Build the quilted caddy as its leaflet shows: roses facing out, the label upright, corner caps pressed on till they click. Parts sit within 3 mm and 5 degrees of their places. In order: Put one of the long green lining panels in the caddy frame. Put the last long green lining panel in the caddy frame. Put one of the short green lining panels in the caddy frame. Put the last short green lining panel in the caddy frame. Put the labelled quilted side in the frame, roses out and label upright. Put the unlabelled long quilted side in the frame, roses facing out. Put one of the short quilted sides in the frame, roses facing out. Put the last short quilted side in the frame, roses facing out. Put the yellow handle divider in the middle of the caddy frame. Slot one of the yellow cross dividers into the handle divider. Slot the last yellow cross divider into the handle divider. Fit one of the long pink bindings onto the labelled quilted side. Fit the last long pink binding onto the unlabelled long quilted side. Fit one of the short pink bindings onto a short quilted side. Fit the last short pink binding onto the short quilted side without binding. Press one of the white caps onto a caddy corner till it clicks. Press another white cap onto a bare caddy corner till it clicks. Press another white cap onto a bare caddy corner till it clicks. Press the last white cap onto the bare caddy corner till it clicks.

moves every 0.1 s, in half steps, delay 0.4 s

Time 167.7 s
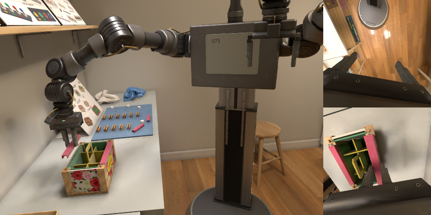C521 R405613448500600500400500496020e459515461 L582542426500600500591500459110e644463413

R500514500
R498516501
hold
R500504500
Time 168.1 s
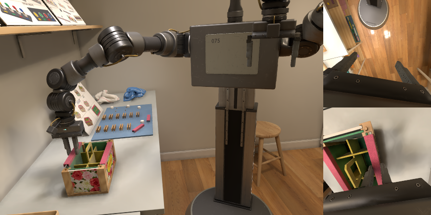C521 R405620448500600500400500496020e459520460 L582542426500600500591500459110e644463413

R502500499
hold
hold
R500500500500500500516
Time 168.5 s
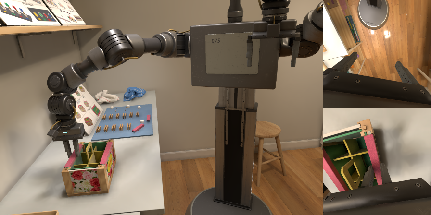C521 R405622448500600500400500496020e458522460 L581542426500600500591500459110e644463413

hold
hold
hold
R500488500
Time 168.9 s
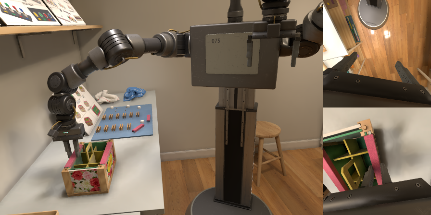C521 R405622448500600500400500495020e459522460 L582542426500600500591500459110e644463413

R500468500
R500446500
R503434503
R507440519
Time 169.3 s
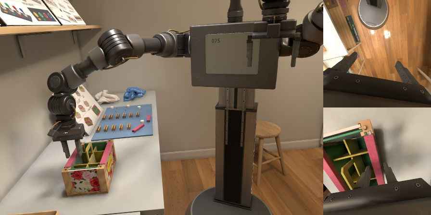C521 R405622448500600500400500495036e459522460 L582542426500600500591500459110e644463413

R515458540
R526482568
R534504590
R540516605499504498500
